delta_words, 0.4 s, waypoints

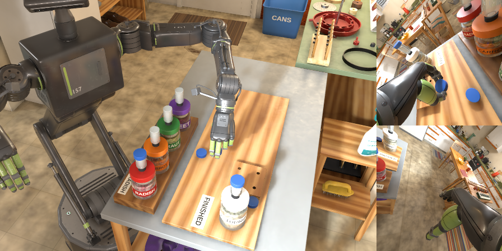R -445 710 610, 0 100 0, 66 0 -76, 96, tips 15 -12 123, 21 106 124, 4 106 125, -13 107 122, -28 104 102. L 92 895 854, 0 100 0, 18 0 98, 32, tips 15 -24 124, 23 -71 125, 6 -71 125, -10 -40 60, -21 -39 54. Base. Camera 991, 0 68 74, 100 0 0

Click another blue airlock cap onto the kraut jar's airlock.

R right 0 tipaway 0 L left 57 up 92 away 32 cw 3 close 15t501485496i499507498m500507498r500499498l500499498 B500500500
